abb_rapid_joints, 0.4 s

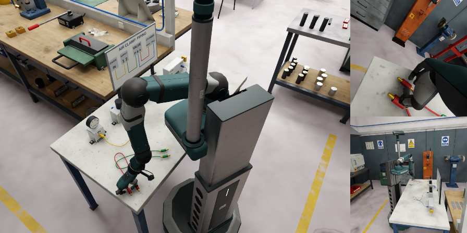R joints -88 67 117 -39 -1, 61 442 2, 1 -4 -100, 2 100 -4, 12, tips 17 27 106, 17 66 108, 6 43 74. Torso joints 840. Base. Camera -534 521 1105, 60 -34 -72, -50 -87 0
MoveAbsJ [-88.0,67.0,117.4,-39.0,-0.8], vmax, fine, tool0;
g_MoveTo 12.3;
Set_thumb [16.6,27.4,106.1];
Set_index [17.3,66.4,107.6];
Set_middle [6.1,43.1,73.8];
Set_torso [839.7];
Set_base [0.0,0.0,0.0];

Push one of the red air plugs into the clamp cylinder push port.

MoveAbsJ [-88.3,68.1,117.2,-40.1,-0.8], vmax, fine, tool0;
g_MoveTo 5.6;
Set_thumb [17.6,32.6,106.0];
Set_index [17.3,61.4,107.6];
Set_middle [6.0,43.2,74.0];
